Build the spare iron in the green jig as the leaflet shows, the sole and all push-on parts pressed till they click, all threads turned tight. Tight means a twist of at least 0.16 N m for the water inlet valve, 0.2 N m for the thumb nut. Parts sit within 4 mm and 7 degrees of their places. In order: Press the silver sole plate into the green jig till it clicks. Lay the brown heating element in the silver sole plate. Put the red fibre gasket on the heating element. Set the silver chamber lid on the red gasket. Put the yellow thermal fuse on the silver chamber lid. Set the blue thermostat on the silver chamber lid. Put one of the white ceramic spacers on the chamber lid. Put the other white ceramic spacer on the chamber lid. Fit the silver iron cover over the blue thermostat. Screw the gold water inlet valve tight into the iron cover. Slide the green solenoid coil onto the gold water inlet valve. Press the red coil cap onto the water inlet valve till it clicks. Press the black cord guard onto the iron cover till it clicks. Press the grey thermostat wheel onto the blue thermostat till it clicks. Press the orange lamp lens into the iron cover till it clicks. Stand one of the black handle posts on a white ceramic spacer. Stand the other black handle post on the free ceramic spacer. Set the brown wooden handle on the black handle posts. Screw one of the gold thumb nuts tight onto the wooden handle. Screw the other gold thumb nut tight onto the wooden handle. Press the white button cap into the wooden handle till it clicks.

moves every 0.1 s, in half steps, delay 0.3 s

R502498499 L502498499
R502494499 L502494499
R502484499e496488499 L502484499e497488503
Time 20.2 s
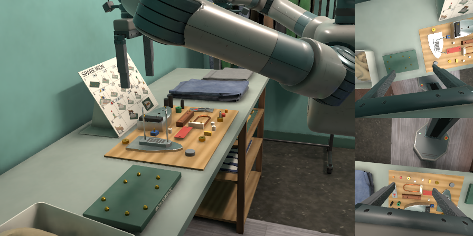C521 R542576593500600500459500409128e601521653 L470563494500600500541500591128e496510415

R502470499e498474499 L502470501e497472503
R502454499e498458499 L502454501e496456505
R502442499e498448499 L502440499e498448506
R502434501e497444497 L502434499e498444506
R502434501e497444497 L502434499e498444506
R502438499e496446499 L502440499e498446506
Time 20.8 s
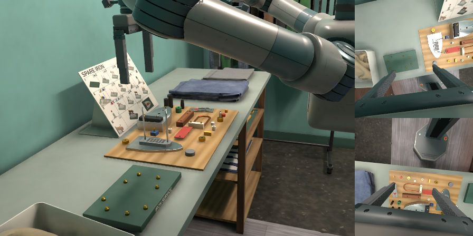C521 R542571592500600500459500409128e601515653 L470558494500600500541500591128e496504415

R502446499e496448499 L502446499e496448505
R502444499e496448499 L502444499e496446505
R502446499e498448499 L502444499e497446503
R502442499e498446499 L502442499e498446506
R502446499e498450499 L502444499e498448506
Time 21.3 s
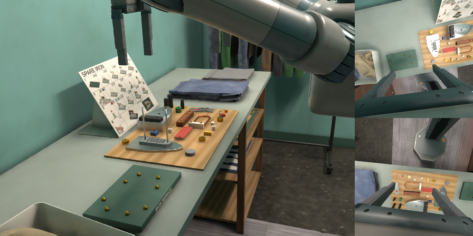C521 R542558592500600500459500409128e601503652 L470545494500600500541500591128e496492415

R502448501e496452499 L502448501e496452505
R502448501e496452499 L502448501e496450505
R502448501e496450499 L502448501e496450505
R502452499e496452501 L502452499e497452503
R502464499e496460501 L504464499e496460501
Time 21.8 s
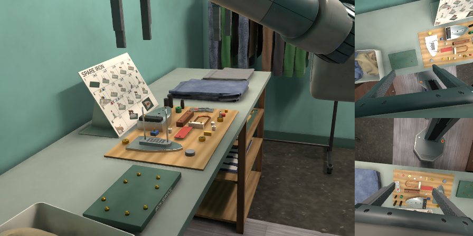C521 R542548592500600500459500409128e601494652 L470535494500600500541500591128e496483415

hold
L502492499
hold
hold
hold
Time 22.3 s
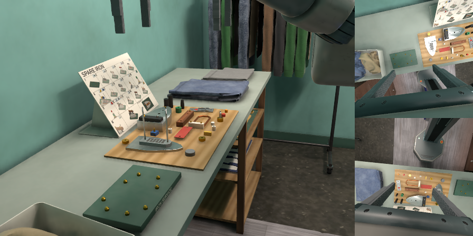C521 R542539592500600500459500409128e601485653 L470526494500600500541500591128e496474415

hold
B500500502
B502502511
B505506527
B508509545
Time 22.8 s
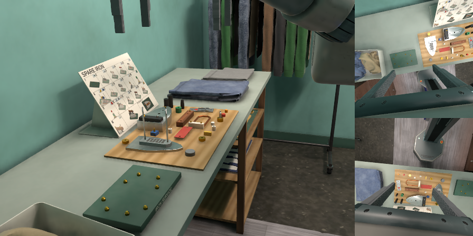C521 R542539592500600500459500409128e600485653 L470526494500600500541500591128e496474414

B510512558
B511513564
B511514564
B509512559
B507510548
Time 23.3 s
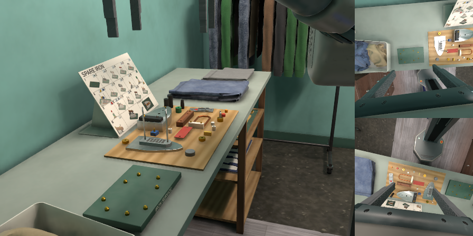C521 R521540574500600500475500403128e569485642 L466527465500600500525500597128e506474390

B505506532
B502503514
hold
hold
hold
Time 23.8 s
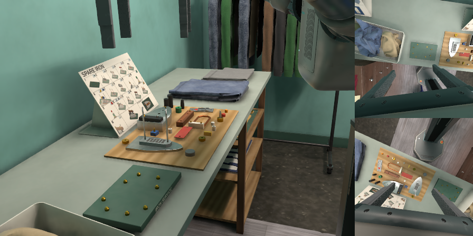C521 R506539553500600501489501401128e544485630 L468526437500600500510499599128e518474371

hold
hold
hold
hold
hold
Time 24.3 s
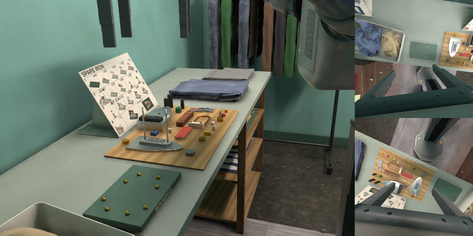C521 R506539554500600500489500401128e543485629 L468526438500600500510500599128e518474370

R494514498500502500460 L512498487500498500500
R485530496500508500460 L520498466500494500500
R473550493500532500460 L531498438500488500500
R466560489500560500479 L543498412500482500500
R464562488500584500500e478518488 L558498387500472500500e571522416
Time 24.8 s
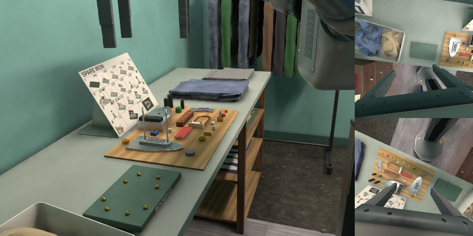C521 R505541554500600500488500401089e542486629 L469526436500600500509500600128e519474369

R467558491499596502500e479512486 L569498369500464500500e588530406
R471552492501600502500e483510487 L576498359500458500500e599536403
R475550493499600502500e483510487 L577498355500454500500e602546407
R475546493499600502500 L574498358501456498500e599552417
R474544495499600502500 L570498366501460498500e594552428
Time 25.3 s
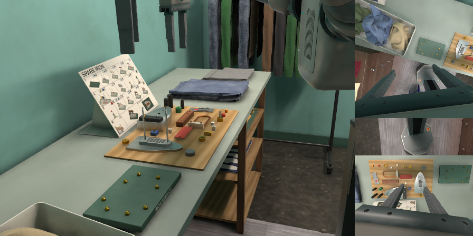C521 R498554552500600500438500422068e538489627 L480526413500600500489500599128e534479351

R474544495500600500500 L563498384499468498500
R476542496500600500500 L553498405498476499500
R476542496500602500500 L537498431498484499500
R478540498499602502500 L525498455498490499500
R478540496499602502500e483508485 L515496477
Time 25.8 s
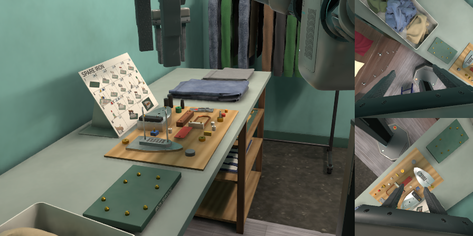C521 R492563550500600500402500482068e534491624 L493526387500600501463499593128e554490335

R478540498499600502500e485504486
R478540496499600502500
R478540496500600500500 L504498501
R478542496500602500500
R476544496500602500500
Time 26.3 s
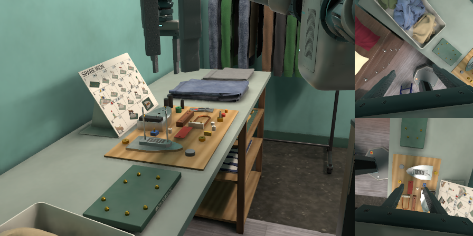C521 R487572549500600500415500552068e531493621 L496526380500600500459500591128e558493333

R476546496499602502500
R474546495499600502500e479518480
R472550495499600502500e477518477
R471556494499598502500e476520475
R467562493499590502500
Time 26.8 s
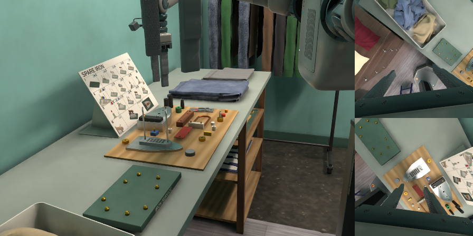C521 R482582548500600500472500596068e527496618 L496526380500600500459500591128e558493333

R465564492500574500500
R471554494500548500500
R478540496500526500500
R490522499
hold
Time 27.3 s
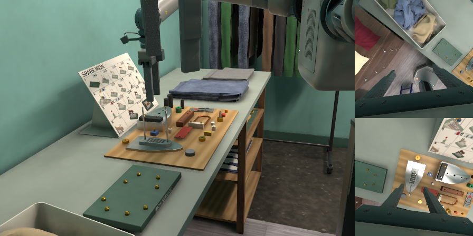C521 R474594546501600500530500595068e522502612 L496526380500600500459500591128e558493333

hold
hold
hold
hold
hold
L503496503
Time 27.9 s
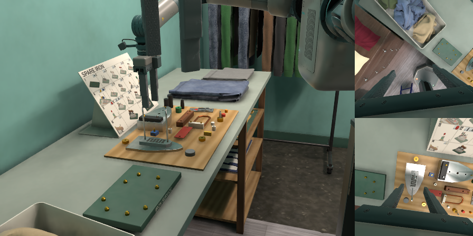C521 R473597546500600500534500594068e521504611 L496526380500600500459500591128e558493333

R503496503 L505494504
hold
hold
R504498501
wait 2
R504516501
R504536501
R506564502
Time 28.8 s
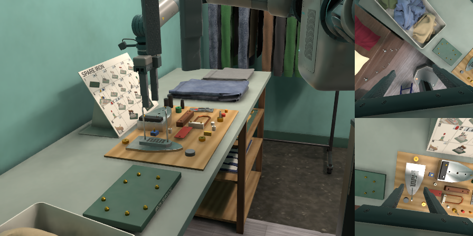C521 R473597546500600500534500594068e521504612 L497526380500600500459500591128e558493333

R503584503
R504596501499500502500
R501600502e486560484
R502600501e486556482
R501598502 Le498496501
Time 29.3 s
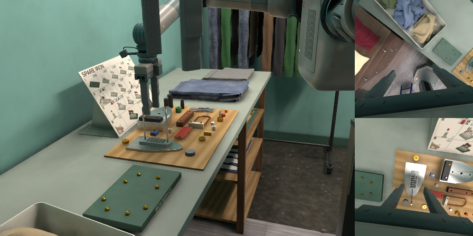C521 R473608546500600500534500594068e520511611 L497526380500600500459500591128e558493333

R504592501
R501582502
R504564501
R501544502
R502522501
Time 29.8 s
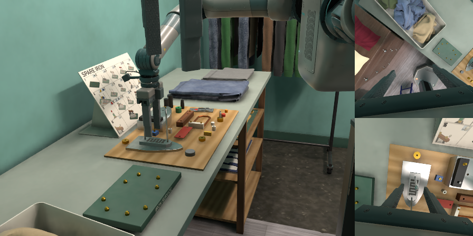C521 R473628546500600500534500594068e517522607 L497526380500600500459500591128e558493333

hold
hold
R501500502500500500463
hold
hold
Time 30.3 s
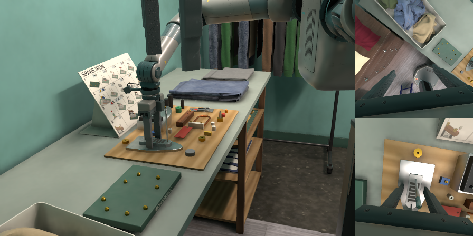C521 R473636546500600500534500594068e517526606 L497526380500600500459500591128e558493333

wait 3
R501486502
R501470502
R502444501
R502418499
R503396497499498502500
